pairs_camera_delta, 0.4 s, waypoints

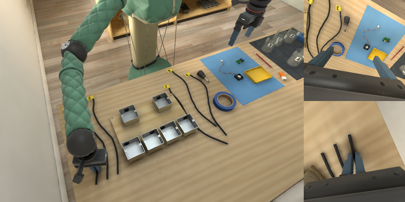R -223 275 687, -1 69 73, -99 7 -8, 7. L 399 -285 768, -2 57 82, 81 -48 35, 110. Camera 1539, 2 -57 -82

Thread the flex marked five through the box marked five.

R: position x=+0 y=-11 z=-13 rotation rx=-0.1 ry=+0.0 rz=+0.0 grip=-7 | L: position x=+0 y=+0 z=+0 rotation rx=+0.0 ry=+0.0 rz=+0.1
